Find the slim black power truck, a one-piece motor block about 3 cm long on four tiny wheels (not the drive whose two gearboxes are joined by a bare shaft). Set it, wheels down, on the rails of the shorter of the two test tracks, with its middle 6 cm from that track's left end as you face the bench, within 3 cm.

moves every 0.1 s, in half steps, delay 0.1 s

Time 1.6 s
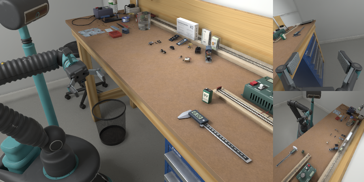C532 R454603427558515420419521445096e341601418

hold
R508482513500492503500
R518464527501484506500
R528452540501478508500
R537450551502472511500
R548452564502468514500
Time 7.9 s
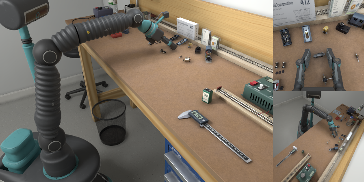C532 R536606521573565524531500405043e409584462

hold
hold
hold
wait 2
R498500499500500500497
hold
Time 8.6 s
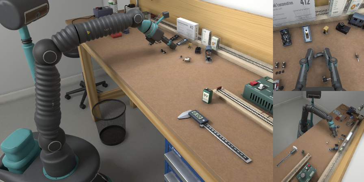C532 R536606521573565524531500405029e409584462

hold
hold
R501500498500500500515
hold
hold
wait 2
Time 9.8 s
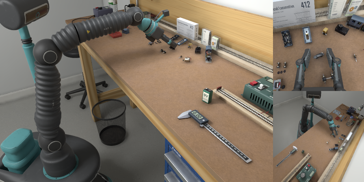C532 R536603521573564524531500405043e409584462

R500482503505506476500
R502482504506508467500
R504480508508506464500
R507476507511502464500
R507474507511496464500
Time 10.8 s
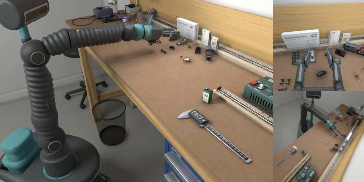C532 R539592524592515537537500407043e400582457

R504494498502488497500
R504490498502490497500
R503494500501490498500
R502496501499486502500
R502500501495482507500
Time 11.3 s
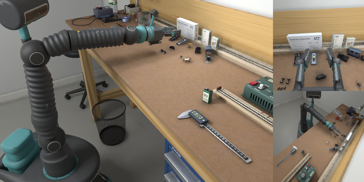C532 R539590524588511547547500412043e400582457

R502506501492480511500
R499514502487478518500
R496522499484480523500
R491524499480484528500
R487526494479490529500
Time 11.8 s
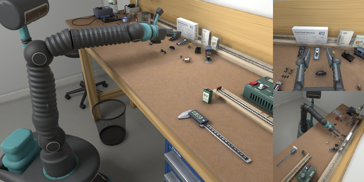C532 R538594524575531558562500421043e404583457

R484528488478496531500
R484526484479500527500
R487522481482502522500
R489516485486502517500
R491508489492502511500
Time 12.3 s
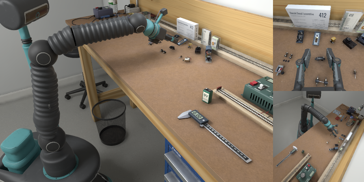C532 R535600520565556552562500422043e407583458

R493506493495502507500
hold
R500500500
hold
hold
R503504502
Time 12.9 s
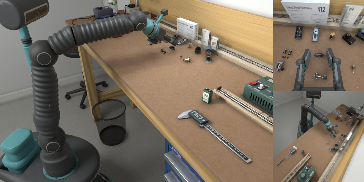C532 R534601519564559550561500421043e407583458

R508510506
R508518506
R507520505500502500500
R503518502
R502514501
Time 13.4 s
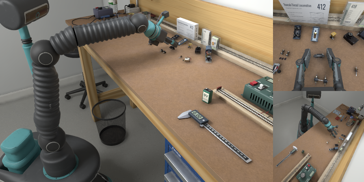C532 R536605521564559549561500421043e408584459

R500510500
hold
R500502500
hold
R501500498500500500486
hold
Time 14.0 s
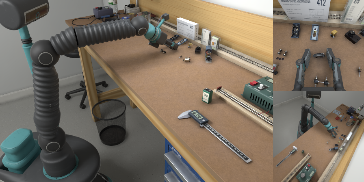C532 R536606521564559549561500421043e408584459

hold
hold
hold
hold
hold
R498500499500500500494
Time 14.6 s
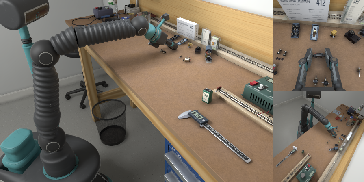C532 R536606521564559549561500421033e408584459

hold
hold
hold
R501486498
R502470494502498497500
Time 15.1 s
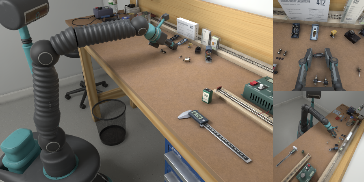C532 R536606520564559549561500421033e408584459

R502450484503498495500
R506438470505500493500
R515430447503502495500
R524432424503504495500
R532446407501506496500
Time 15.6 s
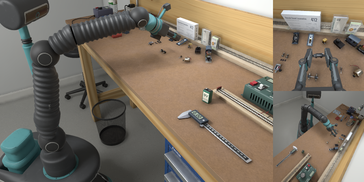C532 R539590510567554551560500420033e409584457

R533462398498508499500
R536478393497508500500
R536486391499508502500
R534496389498508503500
R531496390498508503500
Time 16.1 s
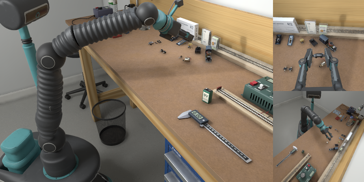C532 R548584481570555546555499417033e417585453

R530500389499508502500
R528502388499508502500
R524502387499508502500
R521502387500508500500
R518500385500508500500
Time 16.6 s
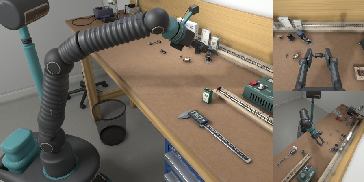C532 R555584452572557541550500413033e426588446

R515504386500508500500
R512506386501506498500
R509508387500506497500
R509514387
R509522391499504502500
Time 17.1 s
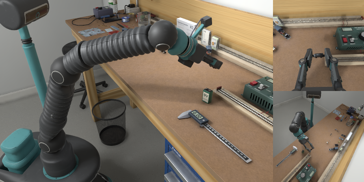C532 R558586422574556537545499411033e434593435

R510530406
R508534430498500503500
R506532453498498503500
R505528472499498504500
R504514488
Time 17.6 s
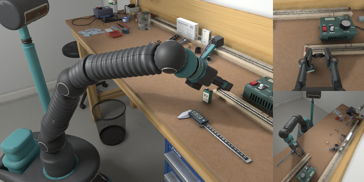C532 R560594404572558537545500411033e440598426

R502504497
hold
hold
R509504501
R520508502
R529514504500498500500
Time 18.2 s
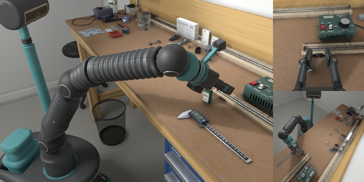C532 R561595404572559537545500411033e442600425

R532514503
R533516502
R530518502
R523518502
R513516502
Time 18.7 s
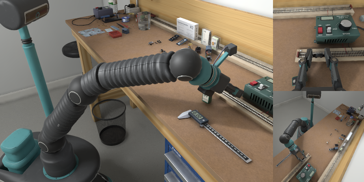C532 R569599405572559537546500411033e450605423

R507514500
R504508501
hold
R500502500
hold
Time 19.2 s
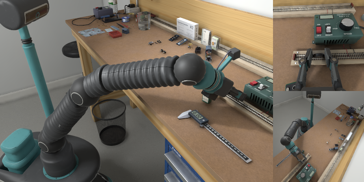C532 R571602405572559537546500411033e450605423

hold
R498502499
hold
R498502499
R500504500
hold
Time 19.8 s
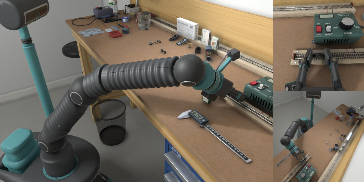C532 R571602405572559537546500411033e449605423

hold
hold
R502502501
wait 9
R502502501
hold
hold
R500498500
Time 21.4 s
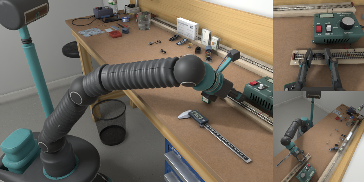C532 R571603405572559537546500411033e449605423

hold
hold
R500498500
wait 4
R498500499
R498502499
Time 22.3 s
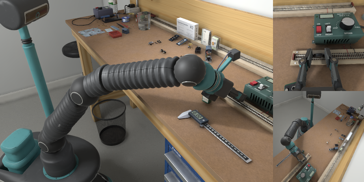C532 R571603405572559537546500411033e449605423

hold
R500502500
hold
hold
R500500500
R502498501
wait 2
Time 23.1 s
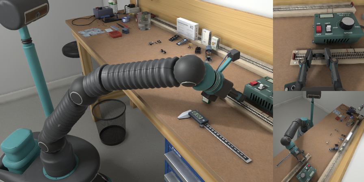C532 R571603405572559537546500411033e450605423

hold
hold
R500502500
hold
hold
R500502500
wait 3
R498502499
hold
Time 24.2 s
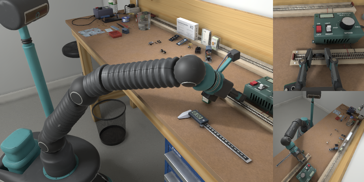C532 R571603405572559537546500411033e449605423

hold
R498502499
hold
hold
R500502500
hold
hold
R500502500500500500510
R500502500500500500509
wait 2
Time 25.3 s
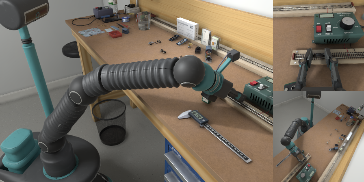C532 R571603405572558537546500411033e449604424

hold
hold
R500494500
R498484499
R494472498
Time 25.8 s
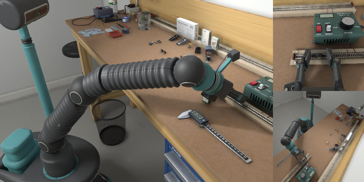C532 R571602405572559537546500411042e450605423

R489458495
R481450489
R468446482
R464452482
R467464484
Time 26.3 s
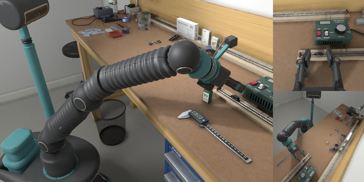C532 R565589402572559537546500411042e453609419

R480480491
hold
hold
R500500500
hold
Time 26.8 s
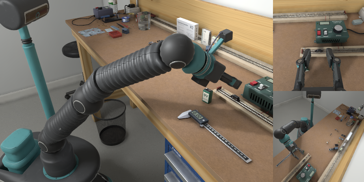C532 R562587400572559537546500411042e453610417

hold
hold
hold
hold
hold
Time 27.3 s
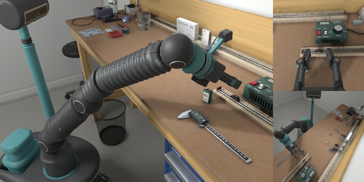C532 R562587400572559537546500411042e453610417

done
